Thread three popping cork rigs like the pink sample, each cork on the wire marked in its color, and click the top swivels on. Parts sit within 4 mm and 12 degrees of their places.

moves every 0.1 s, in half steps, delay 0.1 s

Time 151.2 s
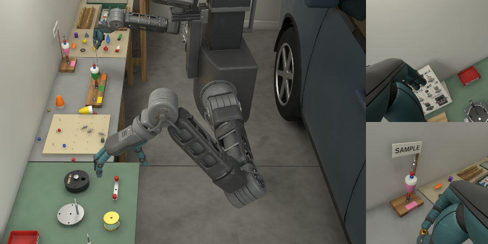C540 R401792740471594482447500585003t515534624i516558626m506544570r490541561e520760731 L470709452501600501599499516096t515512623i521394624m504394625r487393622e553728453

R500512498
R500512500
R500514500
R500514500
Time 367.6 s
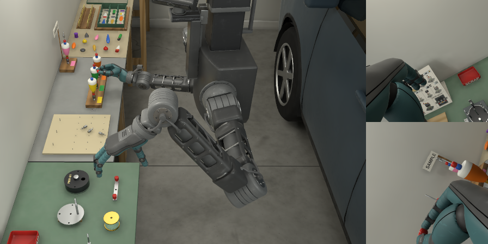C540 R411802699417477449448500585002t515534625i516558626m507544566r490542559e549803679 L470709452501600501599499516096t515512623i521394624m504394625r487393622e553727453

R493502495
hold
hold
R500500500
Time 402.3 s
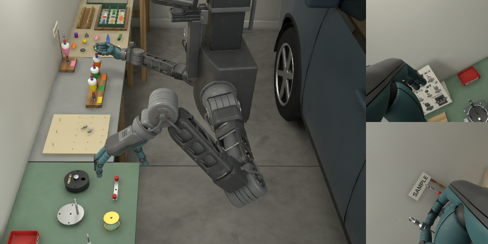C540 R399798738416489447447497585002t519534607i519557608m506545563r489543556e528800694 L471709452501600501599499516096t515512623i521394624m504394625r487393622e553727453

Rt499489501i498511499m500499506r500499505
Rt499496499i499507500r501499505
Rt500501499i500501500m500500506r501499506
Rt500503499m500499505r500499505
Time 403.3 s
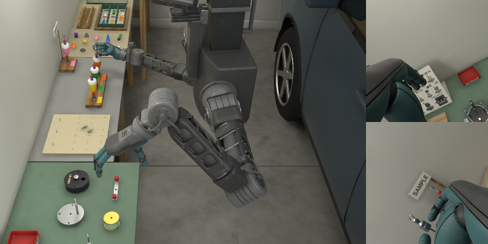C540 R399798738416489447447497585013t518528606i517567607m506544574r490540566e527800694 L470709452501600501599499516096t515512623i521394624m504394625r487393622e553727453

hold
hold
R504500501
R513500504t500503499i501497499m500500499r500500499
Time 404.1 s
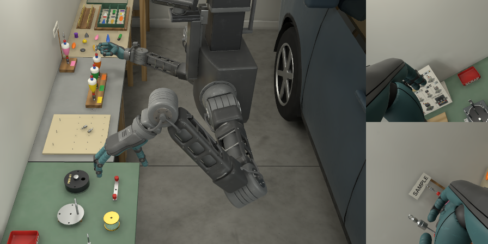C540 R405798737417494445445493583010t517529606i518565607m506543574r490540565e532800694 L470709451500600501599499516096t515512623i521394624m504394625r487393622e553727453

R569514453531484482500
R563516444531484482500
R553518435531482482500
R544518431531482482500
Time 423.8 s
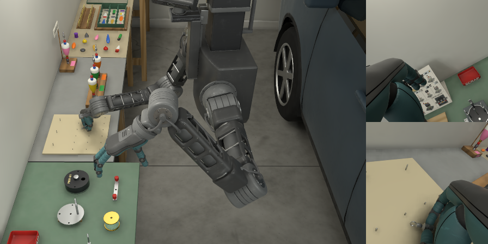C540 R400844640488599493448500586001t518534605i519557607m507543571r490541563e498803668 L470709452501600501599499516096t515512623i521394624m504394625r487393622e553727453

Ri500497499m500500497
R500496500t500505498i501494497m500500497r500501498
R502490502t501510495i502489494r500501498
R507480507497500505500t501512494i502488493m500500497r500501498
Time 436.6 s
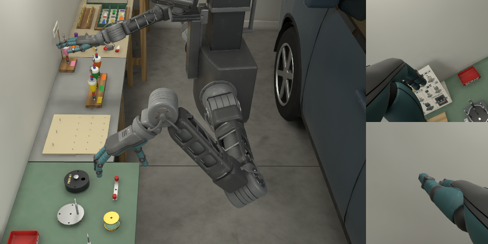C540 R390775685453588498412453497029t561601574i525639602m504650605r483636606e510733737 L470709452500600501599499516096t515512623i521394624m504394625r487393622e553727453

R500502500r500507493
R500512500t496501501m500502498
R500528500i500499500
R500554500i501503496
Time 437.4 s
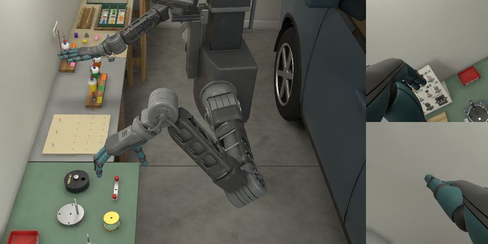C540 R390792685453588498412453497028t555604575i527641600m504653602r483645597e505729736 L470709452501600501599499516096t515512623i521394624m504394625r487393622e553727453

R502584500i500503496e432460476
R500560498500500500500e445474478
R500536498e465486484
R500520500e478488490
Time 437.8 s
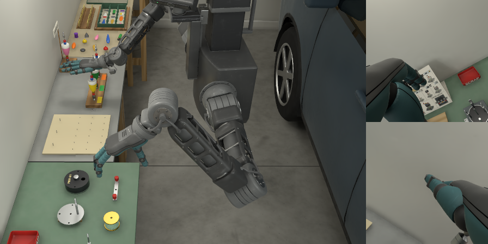C540 R390807685453588498412453497028t555604575i526641601m504653602r483645597e493722731 L470709451501600501599499516096t515512623i521394624m504394625r487393622e553727453

R500518500e482492491
R502518500i500499500e482494491
R504522501i500503496e484496491
R507526503e482498491
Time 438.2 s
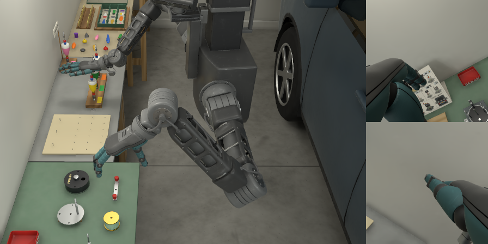C540 R389809684453588499412453497027t555604575i526639602m504653602r483645597e489720729 L470709452500600501599499516096t515512623i521394624m504394625r487393622e553727453

R509528502e486504492
R511526504e486502492
R509528504i500499500e489506494
R511528502i501503497
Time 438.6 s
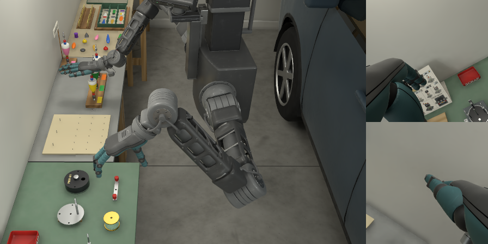C540 R389810685454589500411454496028t555604575i526641600m504653602r483645597e485717727 L470709452500600501599500516096t515512623i521394624m504394625r487393622e553728453

hold
hold
Ri500500499
R511528504i500500499
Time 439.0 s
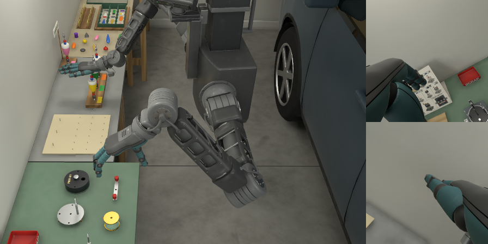C540 R389810684454589500411454496029t555604575i527643599m504653602r483645597e484716726 L470709452500600501599500516096t515512623i521394624m504394625r487393622e553728453

R511534502i500500499
R511538502i500503496
R513540502
hold
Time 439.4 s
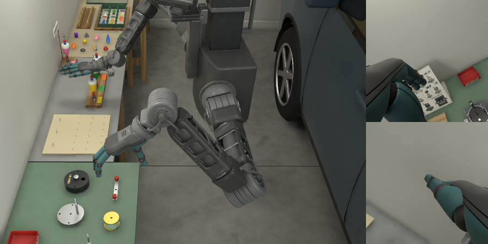C540 R389810684454589500411454496028t555604575i526640601m504653602r483645597e484716726 L470709452500600501599500516096t515512623i521394624m504394625r487393622e553727453

hold
R514544501
R514548501e487522496
Re485522495
R516548501
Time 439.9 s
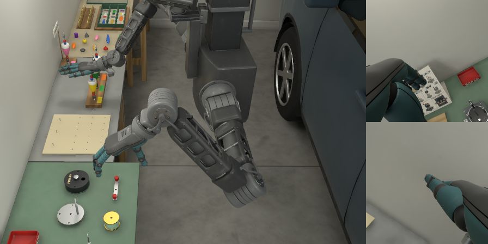C540 R389810684455589500411455496028t555604575i526640601m504653602r483645597e483715726 L470709452500600501599500516096t515512623i521394624m504394625r487393622e553727453

hold
hold
hold
R515536503
R513522504
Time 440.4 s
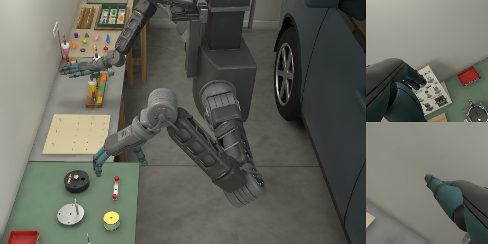C540 R389810684455589500411455495028t555604575i526640601m504653602r483645597e483715725 L470709452500600501599500516096t515512623i521394624m504394625r487393622e554727453

R511506504
R509492502e518508511
R506478501e523502512
R506466501
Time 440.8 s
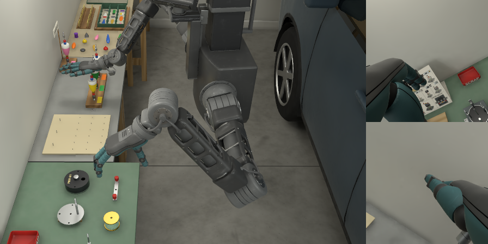C540 R390809685455589499411455496028t555604575i526640601m504653602r483645597e485714726 L470709451501600501599499516096t515512623i521394624m504394625r487393622e553727453

R516450501
R526444499
R538440497e540446505
R555438498e532412488
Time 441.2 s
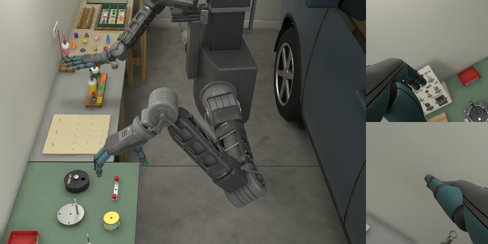C540 R394798685453588498412453497028t555604575i526640601m504653602r483645597e493712730 L470709452500600501599499516096t515512623i521394624m504394625r487393622e553727453

R566440504500500500500e542408486
R562458505e548438493
R547474503
R531486500
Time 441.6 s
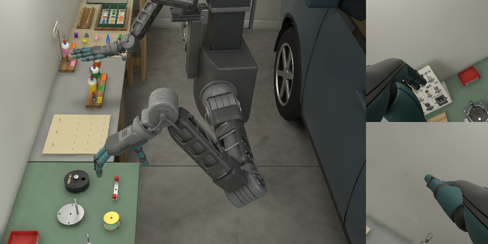C540 R407788685453588498412453497028t555604575i526640601m504653602r483645597e502696729 L471709452500600501599499516096t515512623i521394624m504394625r487393622e553727453

R518492501
R510498500
hold
R500500500
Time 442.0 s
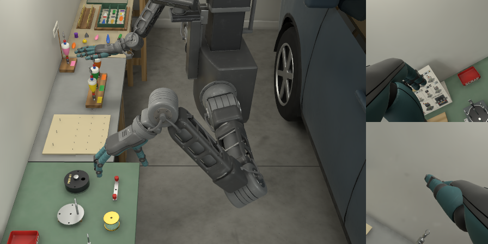C540 R410786685453588498412453497028t555604575i526640601m504653602r483645597e505693728 L470709452500600501599499516096t515512623i521394624m504394625r487393622e553727453

hold
R504498501
R519488505
R534478506
R542474506e534456484
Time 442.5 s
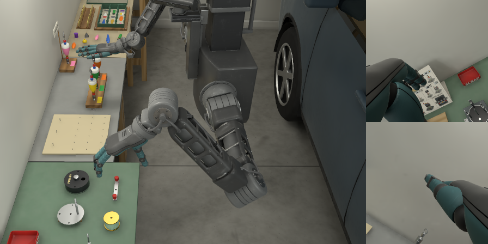C540 R413784686453588498412453497028t555604575i526640601m504653602r483645597e507691727 L470709451500600501599499516096t515512623i521394624m504394625r487393622e553727453

R538478507e529460482
R521486504e518478488
hold
hold
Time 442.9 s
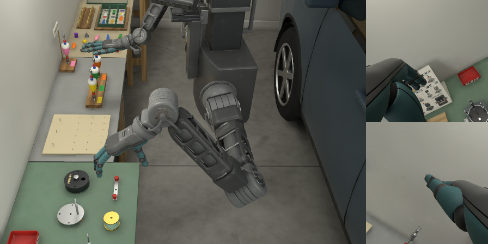C540 R419780687453588498412453497028t555604575i526640601m504653602r483645597e513683724 L470709452500600501599499516096t515512623i521394624m504394625r487393622e553727453

hold
Rt501500500i500503497
Rt515488506i498497503m499488511r500496504
Rt523461524i493484514m499447524r501472519
Rt509432540i491471520m500405502r504421515
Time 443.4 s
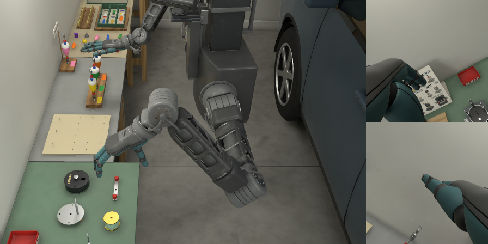C540 R419781687453588498412453497029t564597579i525638603m504645610r483642601e513683724 L470709452501600501599499516096t515512623i521394624m504394625r487393622e553727453

Rt470413543i492471517m502410461r507404476
Rt441421525m503449453r506432449
Rt449450508
Rt472476498
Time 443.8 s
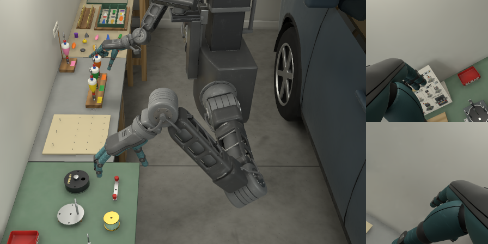C540 R419781687453588498412453497059t533502626i516607623m506544581r490541576e513683724 L470709452501600501599499516096t515512623i521394624m504394625r487393622e553727453

Rm500500495r500500495
R502500500t496509501i500493502
R508502501502498502500t498515500i500489501
R514502501507494503500t499514498i500488501
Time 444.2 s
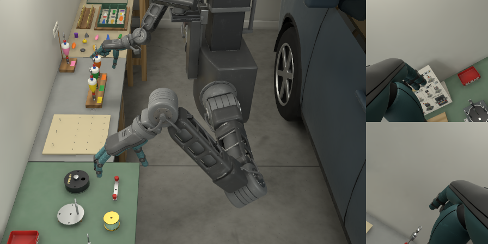C540 R419781687453588498412453497063t516494624i515601625m506544575r490540567e513683724 L470709452500600501599499516096t515512623i521394624m504394625r487393622e553727453

R516504501513490504500t500510493i500488495
R515506503520488507500t500511485i499488487
R509512506526482507500t500510485i500488483
R506518509530478509500t501511490i501490488e488506502
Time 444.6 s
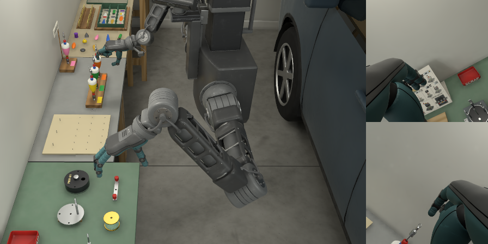C540 R422782688449586504414450485036t516512614i515582616m506544575r490540566e514683724 L470709452500600501599499516096t515512623i521394624m504394625r487393622e553727453

R500520512530478511500t501512496i502490495e485510505
R496520511530478511500t501510498i501490499e485514507
R494518509530478511500t500502499i500500499m500500499r500500499e485516507
R492518512532478510500t500497500i500502500
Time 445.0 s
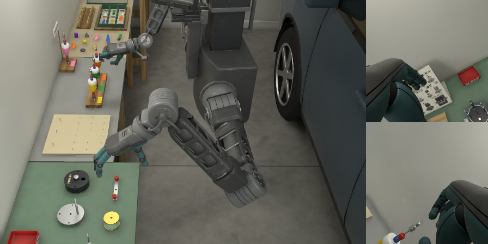C540 R422785690442580514423450460017t517525607i517570608m506544574r490540566e512685725 L470709452501600501599499516096t515512623i521394624m504394625r487393622e553727453

R490518512532478510500t500498500i500497500
R490518510530478511500t500502500
R488518510530478509500t500502500i500499500m500500501r500500501
R488518510530478509500t500504499i500498499m500500499r500500499
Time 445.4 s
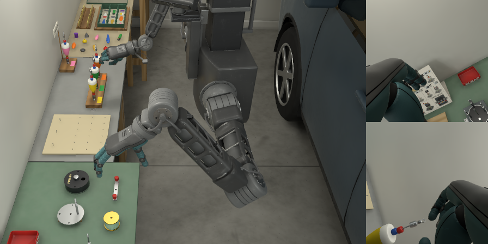C540 R419789693433571521434456438018t517524607i517568608m506544574r490540566e509689727 L470709452501600501599499516096t515512623i521394624m504394625r487393622e553727453

R488516510530476511500t500501500i500499500m500500501r500500501e484514503
R488518510530476511500t500500499i500497499m500500499r500500499e482514501
R488518510530478511500t500499500i500499500m501500500r501500500
R485516509532478510500t500501500i500499500r501500500
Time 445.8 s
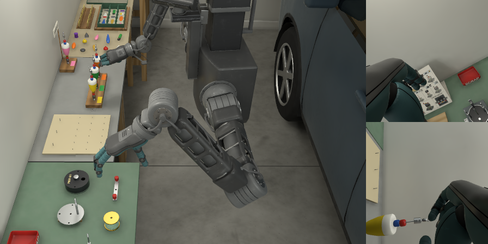C540 R416792695424561524449468420016t517525606i517567607m506544573r490540565e506692728 L470709452501600501599499516096t515512623i521394624m504394625r487393622e553727453

R485516509532478510500t500503499i500497499m500500498r500500498
R483514507530478511500t501501500i500501500m500500501r499500501
R483512507530478509500i500501500
R483508507528480509500m500500502
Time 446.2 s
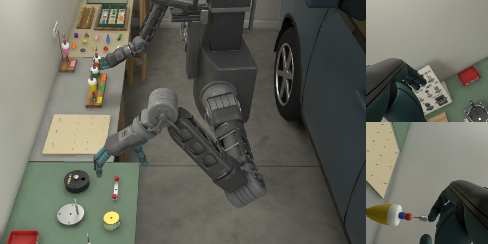C540 R413795697416549524465484408013t517527606i517567607m506544573r490540565e503696729 L470709452501600501599499516096t515512623i521394624m504394625r487393622e553727453

R485506507524484508500
R489504504515488505500e489502498
R491502504511492502500
R490500502506496501500
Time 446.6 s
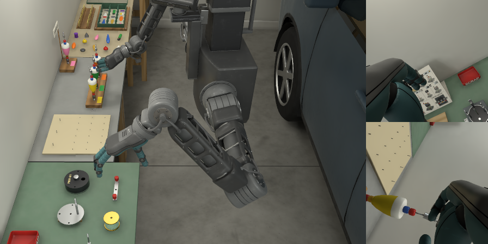C540 R410795698411541521476497403014t518526606i517567607m506544574r490540566e502698729 L470709452501600501599499516096t515512623i521394624m504394625r487393622e553727453

R494500501502498502500
hold
hold
R496502489
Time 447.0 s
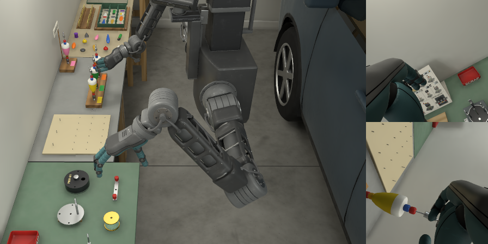C540 R409795698411540520477499403014t518526606i517567607m506544574r490540566e501698729 L470709452501600501599499516096t515512623i521394624m504394625r487393622e553727453

R492504477
R488504470
R484506470
R477506474
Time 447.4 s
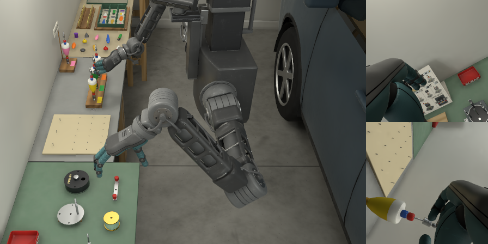C540 R407796693411540521477499403014t518526606i517567607m506544574r490540566e501701730 L470709451501600501599499516096t515512623i521394624m504394625r487393622e553727453

R472506479
R473504487
R479504496
R486502501
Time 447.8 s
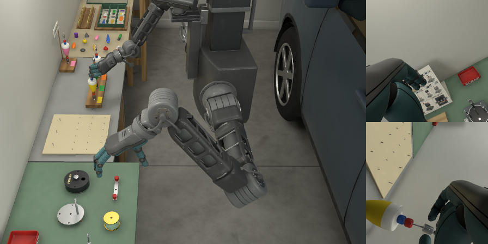C540 R401797690411540521477499403014t518526606i517567607m506544574r490540566e501708732 L470709451501600501599499516096t515512623i521394624m504394625r487393622e553727453

R490500502
R494500501
hold
hold
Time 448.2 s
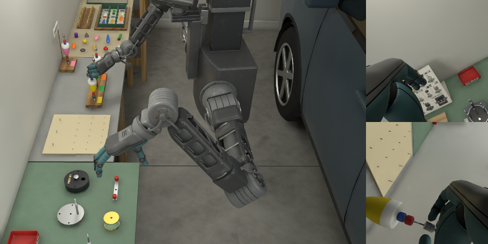C540 R399797690411540521477499403014t518526606i517567607m506544574r490540566e501711733 L470709452501600501599499516096t515512623i521394624m504394625r487393622e553727453

hold
Rt500505500i500496500
hold
Ri501496500
Ri501496500
Rt500501500i501496500
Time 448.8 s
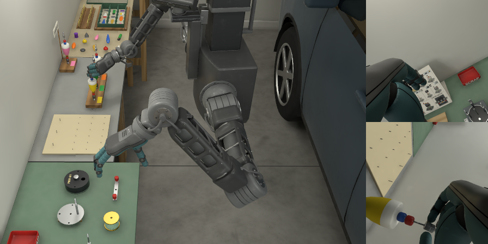C540 R400798690411540520477499403008t518531606i518564607m506544574r490540566e501711733 L470709452501600501599499516096t515512623i521394624m504394625r487393622e553727453

Rt500498500i500496500
Rt500496500i500496500
Ri500496500
Ri501495500
